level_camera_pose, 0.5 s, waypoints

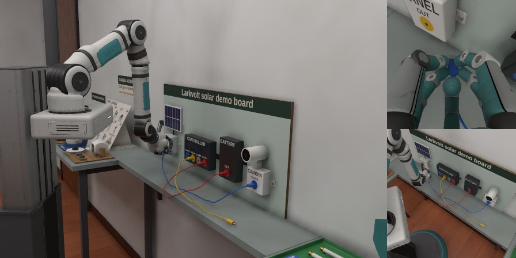R -128 459 1787, 35 58 74, 35 65 -67, 24, tips 0 -20 146, 19 -6 147, 11 15 148, 13 -17 93, -11 -4 147. Base. Camera 567, 0 19 98, 100 -1 0
R468615697535558574535565433024t500500500i500500500m500500500r500500500l500500500 B500500500

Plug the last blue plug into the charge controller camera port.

R477615681568557546498564424008m493494496l508505495
